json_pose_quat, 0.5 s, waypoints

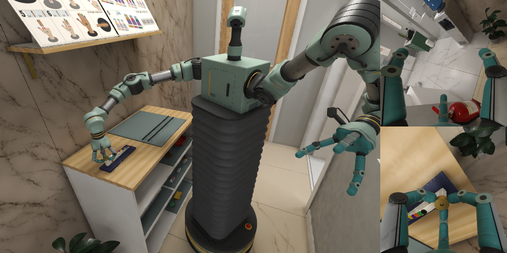R 617 -309 58, 0 0 -100, 76 -64 0, 24, tips 0 -24 133, 15 8 133, -17 10 133. L 250 524 392, 90 -13 -41, -26 -92 -30, 142, tips 0 82 147, 71 -41 147, -71 -41 147. Base. Camera 761 600 732, -53 -68 -51, -78 63 -1
{"right": {"position": [0.617, -0.309, 0.058], "rotation": [0.002, -0.907, -0.421, 0.001], "gripper": 0.024, "thumb": [0.000, -0.024, 0.133], "index": [0.015, 0.008, 0.133], "middle": [-0.017, 0.010, 0.133]}, "left": {"position": [0.250, 0.524, 0.392], "rotation": [0.053, -0.817, 0.196, -0.540], "gripper": 0.142, "thumb": [0.000, 0.082, 0.147], "index": [0.071, -0.041, 0.147], "middle": [-0.071, -0.041, 0.147]}, "base": [0.000, 0.000, 0.000]}

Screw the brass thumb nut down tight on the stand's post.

{"right": {"position": [0.616, -0.310, 0.058], "rotation": [0.002, -0.976, -0.220, -0.001], "gripper": 0.007, "thumb": [0.000, -0.014, 0.128], "index": [0.006, 0.004, 0.126], "middle": [-0.005, 0.002, 0.125]}, "base": [0.000, 0.000, -0.001]}
